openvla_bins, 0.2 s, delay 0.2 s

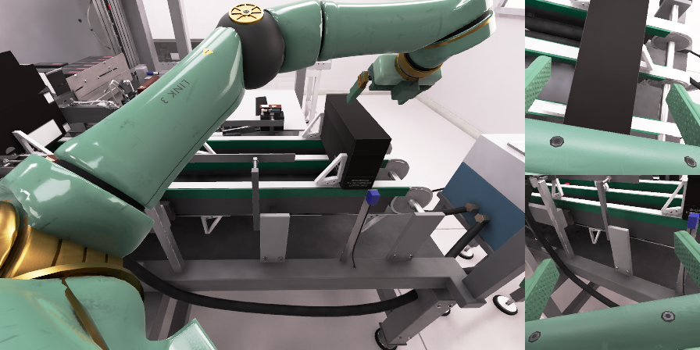R 259 150 227, -57 -36 74, 80 -44 41, 110. L 263 -176 520, -1 15 99, 100 0 1, 110. Camera 1332, 0 -77 -63

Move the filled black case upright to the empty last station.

done
